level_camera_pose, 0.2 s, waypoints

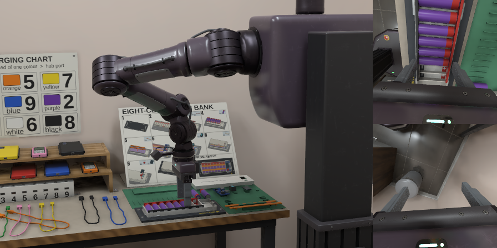R 497 402 2007, 0 100 0, -66 0 75, 110. L -14 534 1646, 0 100 0, -26 0 97, 72. Base. Camera 576, 0 18 98, 100 1 0
R624601752500600500434500575110 L496634662500600500474500597072 B500500500

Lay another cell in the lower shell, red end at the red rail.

L498632667500600500474500597078
